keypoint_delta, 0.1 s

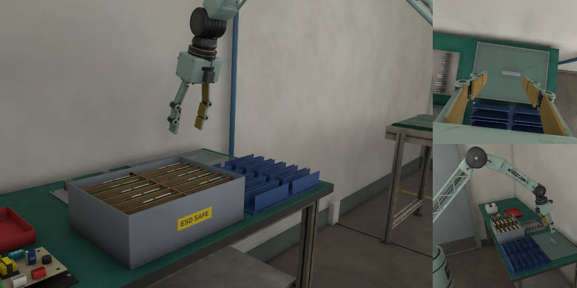R -93 250 1269, -20 96 19, 71 1 71, 100. Base. Camera 1160, 1 24 97, 100 -2 0

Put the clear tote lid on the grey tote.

R514505521479491525481488523 B500500500
